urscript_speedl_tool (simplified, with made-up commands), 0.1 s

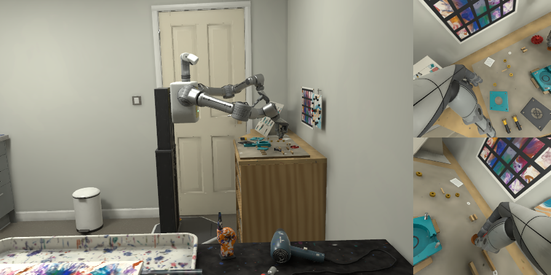R 499 464 2407, 0 100 0, 87 0 50, 0, tips 17 40 134, 18 59 136, 7 48 70, -11 45 61. L 406 302 2733, -44 89 -12, -89 -45 -10, 104, tips 9 10 133, 25 -112 135, 7 -113 135, -11 -113 131. Base. Camera 1437, -1 18 98, 100 4 0

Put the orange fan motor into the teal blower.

right: speedl(in_tool([0.170, -0.071, -0.034, -0.02, 0.00, -0.61]), a=5)
right: rq_move(255)
right: set_thumb([0.000, 0.000, 0.000])
right: set_index([0.000, 0.000, 0.000])
right: set_middle([0.000, 0.000, 0.000])
right: set_ring([0.000, 0.000, 0.000])
left: speedl(in_tool([0.000, 0.000, 0.000, 0.00, 0.00, 0.00]), a=5)
left: rq_move(0)
left: set_thumb([0.000, 0.000, 0.000])
left: set_index([0.000, 0.000, 0.000])
left: set_middle([0.000, 0.000, 0.000])
left: set_ring([0.000, 0.000, 0.000])
set_base([0.000, 0.000, 0.00])
